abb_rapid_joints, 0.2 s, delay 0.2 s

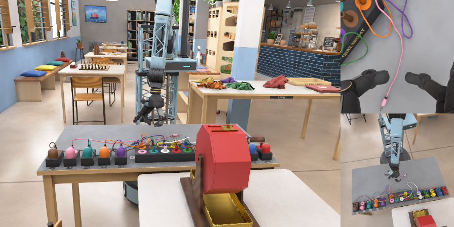R joints 15 48 -5 117 9 5 123, 629 -209 94, 15 -10 -98, -86 -50 -8, 30, tips 0 -28 158, 30 119 162, 0 25 160, -30 125 157. Torso joints 641. Base. Camera 1984 -549 614, -91 29 -31, 30 95 4
MoveAbsJ [15.0,48.3,-4.8,117.3,9.4,4.7,123.1], vmax, fine, tool0;
g_MoveTo 29.6;
Set_thumb [0.0,-27.6,157.7];
Set_index [30.3,118.9,162.0];
Set_middle [0.0,25.3,160.0];
Set_ring [-30.3,124.6,156.7];
Set_torso [641.0];
Set_base [0.0,0.0,0.0];

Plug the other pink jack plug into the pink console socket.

MoveAbsJ [20.9,50.7,3.8,112.8,13.7,19.7,127.3], vmax, fine, tool0;
Set_thumb [0.0,-27.9,157.8];
Set_index [30.3,124.4,156.5];
Set_middle [0.0,25.7,160.0];
Set_torso [639.3];
Set_base [0.1,0.0,0.0];
